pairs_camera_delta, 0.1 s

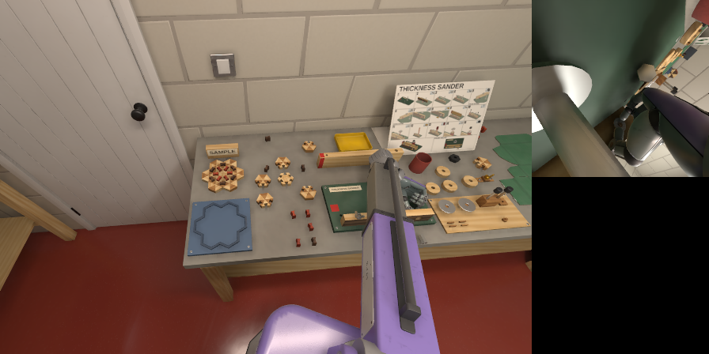R 546 130 891, 11 90 -42, 91 8 41, 1, tips 17 32 104, 18 62 105, 7 33 71, -8 29 65, -17 31 57. Base. Camera 831, 0 -60 -80

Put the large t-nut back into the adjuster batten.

position x=+1 y=+0 z=+0 rotation rx=+0.1 ry=+0.0 rz=+0.0 grip=+2 thumb thumb_x=+0 thumb_y=-1 thumb_z=+0 index index_x=+0 index_y=+1 index_z=+0 middle middle_x=+0 middle_y=+0 middle_z=+1 ring ring_x=-1 ring_y=+0 ring_z=+0 little little_x=+0 little_y=+0 little_z=+1 | base forward=+0 left=+0 turn_left=+0.0
